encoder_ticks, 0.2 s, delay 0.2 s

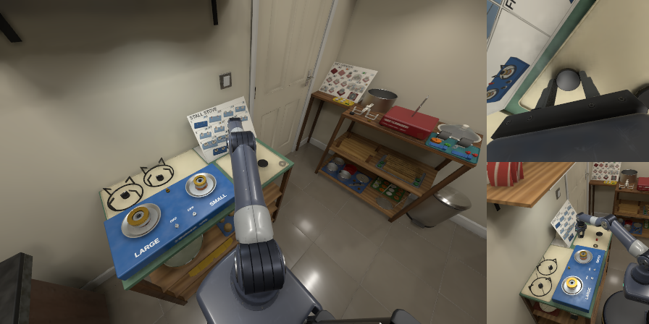R joints 33 78 25 0 76 -1, 626 -363 24, 1 0 -100, -53 -85 0, 46. Torso joints 521. Base. Camera 4 100 729, 54 -46 -71, -64 -76 0
2421,2940,2338,2051,2910,2037,46,521,0,0,2048

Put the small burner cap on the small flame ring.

2405,2861,2449,2051,2880,2030,35,521,0,0,2048
